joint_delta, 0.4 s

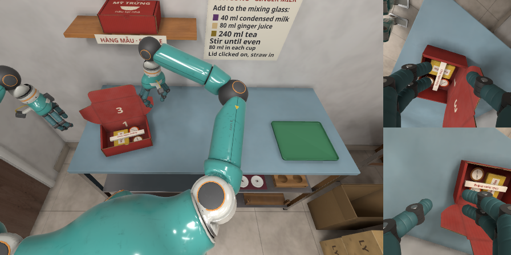R joints 109 59 -61 89 100 -102 -47, 527 -163 264, 3 5 -100, -24 97 4, 39, tips 0 -29 146, 12 27 146, -12 28 147. L joints 100 67 -59 88 105 -93 -119, 544 200 233, 2 -24 -97, 97 26 -4, 46, tips 0 35 146, 12 -28 147, -12 -29 147. Torso joints 437. Base. Camera -47 -132 833, 57 -19 -80, -29 -96 2

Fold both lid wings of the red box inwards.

R462497541424485547109500t500500500i500500501m500500500 L512439511367496493382487t500493498i500503499m500504499 B500500500
